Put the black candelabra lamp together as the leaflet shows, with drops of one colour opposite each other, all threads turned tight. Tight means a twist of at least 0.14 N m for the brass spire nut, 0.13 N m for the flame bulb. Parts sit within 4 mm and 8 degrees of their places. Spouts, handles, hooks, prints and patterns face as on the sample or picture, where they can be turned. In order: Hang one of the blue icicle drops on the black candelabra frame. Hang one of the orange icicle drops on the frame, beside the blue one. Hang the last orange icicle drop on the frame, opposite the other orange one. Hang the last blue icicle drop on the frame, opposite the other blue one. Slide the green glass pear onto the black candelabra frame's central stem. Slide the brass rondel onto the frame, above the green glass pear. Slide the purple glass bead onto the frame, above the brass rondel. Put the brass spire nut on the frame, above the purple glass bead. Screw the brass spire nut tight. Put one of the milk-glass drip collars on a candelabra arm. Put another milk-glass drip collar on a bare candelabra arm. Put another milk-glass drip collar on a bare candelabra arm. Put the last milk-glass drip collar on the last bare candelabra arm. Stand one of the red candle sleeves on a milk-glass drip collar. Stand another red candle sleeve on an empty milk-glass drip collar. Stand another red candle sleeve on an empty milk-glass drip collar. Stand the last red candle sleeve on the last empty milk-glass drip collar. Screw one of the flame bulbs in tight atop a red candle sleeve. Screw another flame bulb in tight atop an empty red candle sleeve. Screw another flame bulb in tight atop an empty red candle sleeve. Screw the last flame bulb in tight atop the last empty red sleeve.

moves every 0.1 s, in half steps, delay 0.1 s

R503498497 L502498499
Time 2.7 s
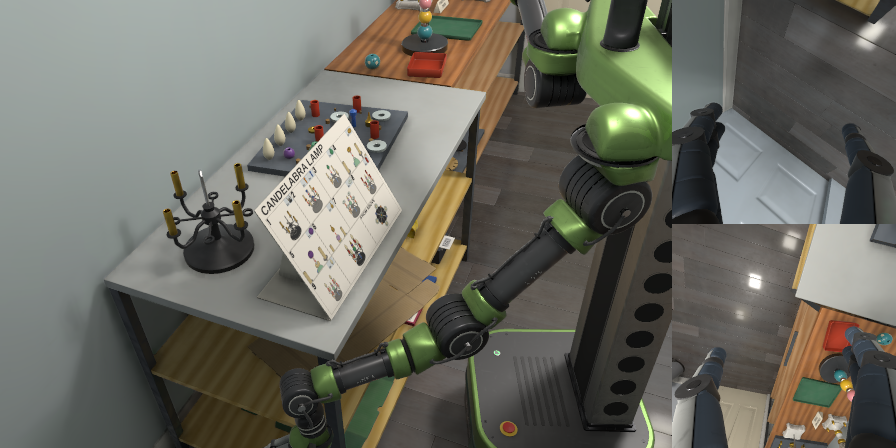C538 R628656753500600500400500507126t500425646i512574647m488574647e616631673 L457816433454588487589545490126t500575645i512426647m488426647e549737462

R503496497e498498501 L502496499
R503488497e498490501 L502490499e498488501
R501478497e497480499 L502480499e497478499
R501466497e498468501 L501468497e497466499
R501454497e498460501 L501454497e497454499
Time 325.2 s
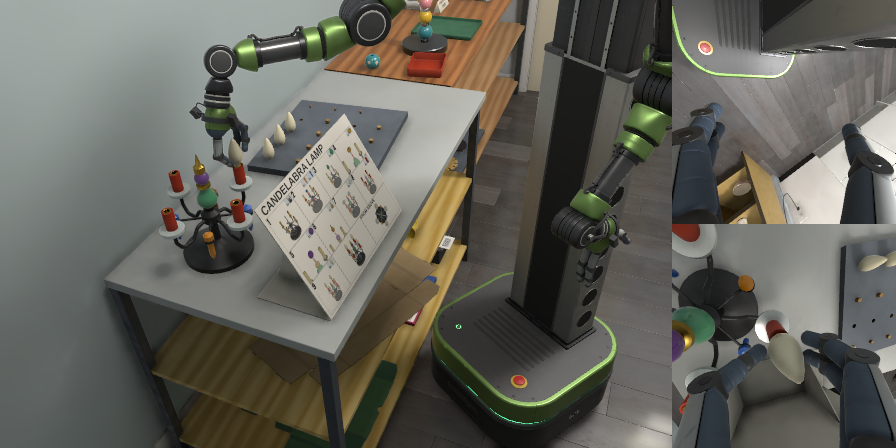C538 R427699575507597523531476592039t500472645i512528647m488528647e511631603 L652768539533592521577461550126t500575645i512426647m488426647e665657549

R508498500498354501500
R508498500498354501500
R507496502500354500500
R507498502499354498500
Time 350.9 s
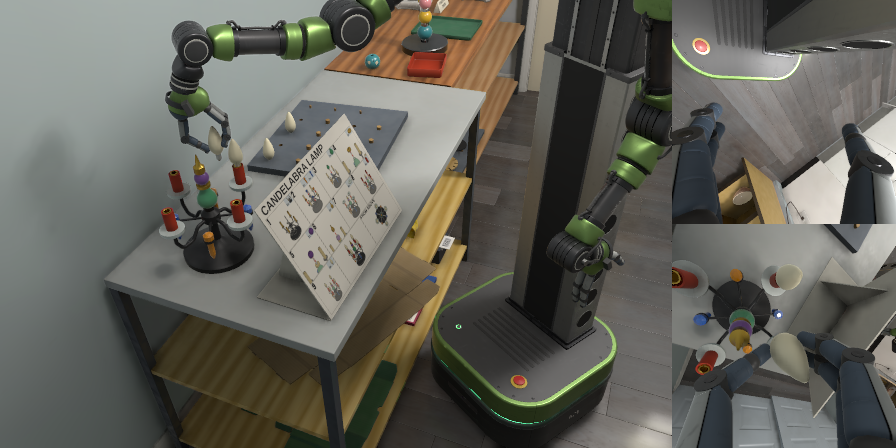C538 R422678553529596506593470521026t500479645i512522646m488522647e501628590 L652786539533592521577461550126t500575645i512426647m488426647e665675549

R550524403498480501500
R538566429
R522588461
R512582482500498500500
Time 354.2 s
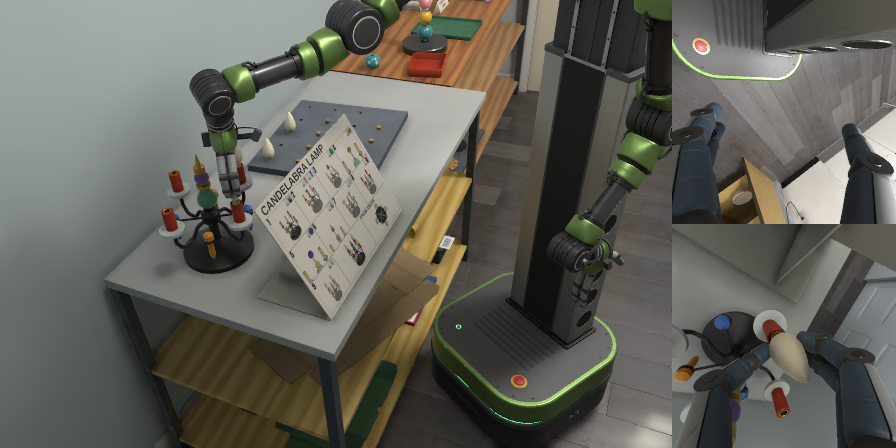C538 R431697537501595470505470405026t500478645i512522646m488521646e505626580 L652786539533592521577461550126t500575645i512426647m488426647e665675549

R510502497499648498500
R508502498499648498500
R507502496499648498500
R505502495499648498500
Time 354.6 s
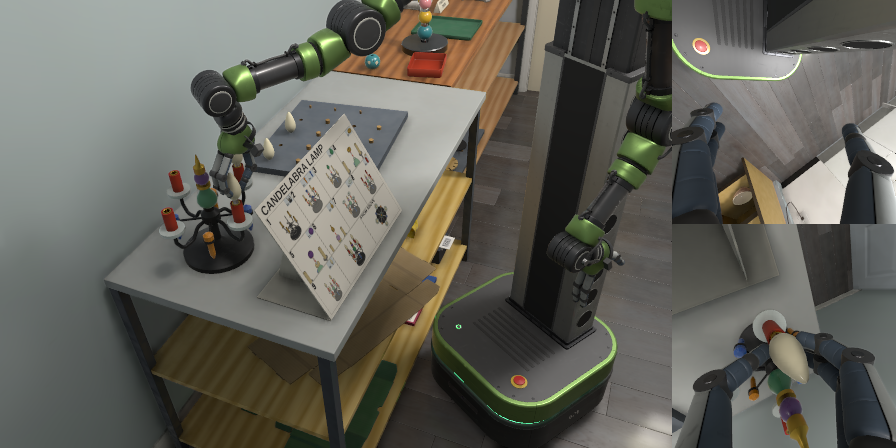C538 R432697537479595479432470433026t500478645i512521646m488521646e505627580 L652786539533592521577461550126t500575645i512426647m488426647e665675549

R505502495499648498500
R502502493498648499500
R500502494498648499500
R500502494498648501500
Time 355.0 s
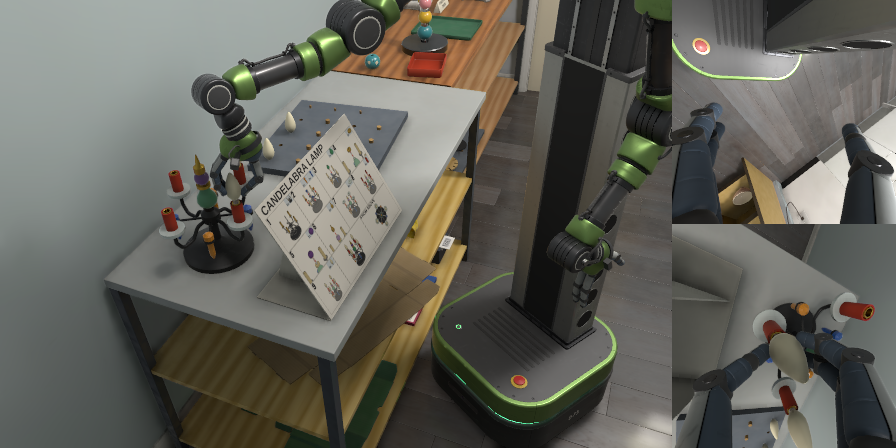C538 R432698536470595502405470506026t500478645i512521646m488521646e505626580 L652786539533592521577461550126t500575645i512426647m488426647e665675549

R498502494498650501500
R497502497498650501500
R495502497498648501500
R496502499498648501500
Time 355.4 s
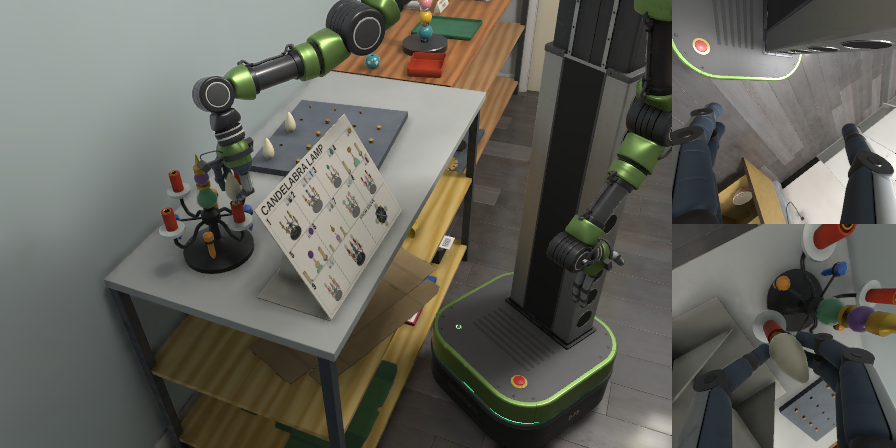C538 R432698536482595524441470575026t500478645i512521646m488521646e505626580 L652786539533592521577461550126t500575645i512426647m488426647e665675549

R494502500498648501500
R494502502498648501500
R495502504499644502500
R495502504499622502500
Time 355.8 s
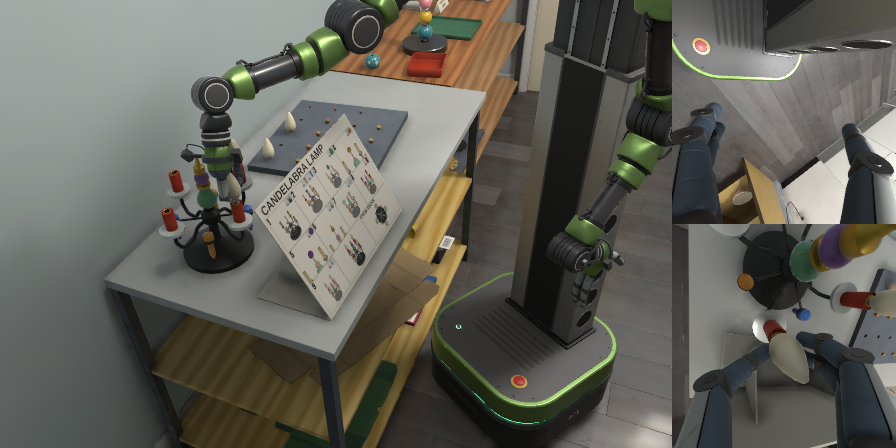C538 R432698535506595529517470594026t500478645i512521646m488521646e505625580 L652786539533592521577461550126t500575645i512426647m488426647e665675549

R497502503499594502500
R499502502501558502500
hold
hold
